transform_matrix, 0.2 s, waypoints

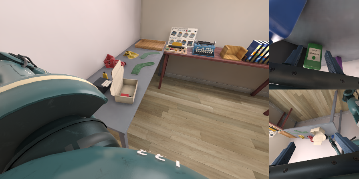R 284 -226 425, 30 67 -68, -92 0 -40, 110. L 221 755 32, 46 37 -81, -63 77 -1, 62. Base. Head 46 42. Camera 87 60 587, 52 53 -67, 72 -70 0
right matrix: 0.264 -0.918 0.298 0.284 -0.741 0.005 0.671 -0.226 -0.617 -0.398 -0.679 0.425; gripper: 0.110
left matrix: -0.621 -0.634 0.462 0.221 -0.514 0.774 0.370 0.755 -0.592 -0.008 -0.806 0.032; gripper: 0.062
base: 0.000 0.000 0.000
head: 0.802 0.733

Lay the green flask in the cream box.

right matrix: 0.264 -0.918 0.298 0.284 -0.741 0.005 0.671 -0.226 -0.617 -0.397 -0.679 0.424
left matrix: -0.620 -0.634 0.462 0.221 -0.515 0.773 0.371 0.754 -0.592 -0.008 -0.806 0.032; gripper: 0.057
